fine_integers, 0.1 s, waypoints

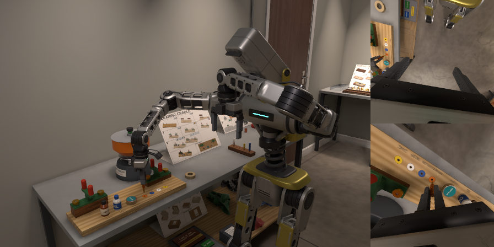R 448 -380 111, 0 0 -100, 70 71 0, 11. L 276 -37 391, 0 0 -100, 0 100 0, 110. Base. Camera 1080 661 773, -62 -72 -31, -75 66 -3
44783,-37953,11083,-11953,-29024,-56,1053,27634,-3736,39128,31,-31409,42,11000,0,0,0

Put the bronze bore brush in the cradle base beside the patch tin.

44633,-37821,9483,-11953,-29018,-50,7,27614,-3743,39052,31,-31408,42,11000,48,-1,0
